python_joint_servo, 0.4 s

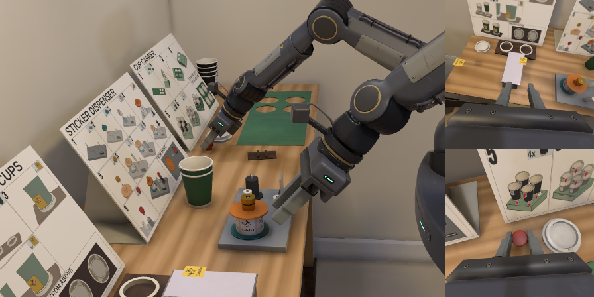R joints 1 62 -37 67 -119 -17 -57, 714 -403 824, 63 -11 -77, -17 -98 0, 32. L joints 12 -3 5 132 109 -13 55, 434 291 997, 67 6 -74, 9 -100 0, 34. Torso joints 492. Base. Camera 349 1086 1444, 19 -90 -39, -98 -18 -7
right.servo_j([0.017, 1.078, -0.650, 1.166, -2.080, -0.304, -0.995])
right.gripper.move(0.032)
left.servo_j([0.217, -0.048, 0.079, 2.307, 1.904, -0.228, 0.953])
left.gripper.move(0.034)
torso.move(0.492)
base.move(0.000, 0.000, 0.000)

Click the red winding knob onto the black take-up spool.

right.servo_j([-0.027, 1.037, -0.686, 1.202, -2.097, -0.330, -0.972])
right.gripper.move(0.000)
